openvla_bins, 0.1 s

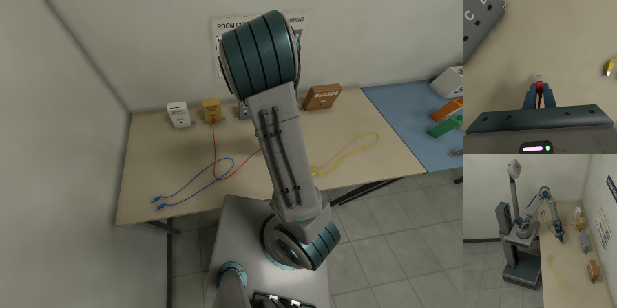R 180 -51 798, 24 20 95, 78 54 -31, 13. Base. Head 11 60. Camera 1565, 0 -50 -87

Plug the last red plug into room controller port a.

121 119 132 126 116 111 14 128 128 128 128 128
